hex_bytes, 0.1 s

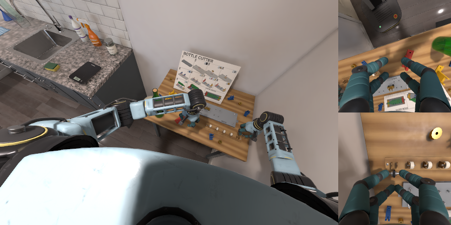R 491 723 214, 0 100 0, -91 0 41, 20, tips 19 -19 131, 19 17 131, -19 6 130, -19 -6 131. L 109 605 250, 0 100 1, -73 -1 68, 26, tips 18 21 131, 19 -21 131, -19 -21 131, -19 20 131. Base. Camera 804, 0 89 45, 100 0 0

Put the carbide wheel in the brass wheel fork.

800800800800800800F51800800800800800800800800800800800800800800800800800800C56800800800800800800800800800800800800800800800
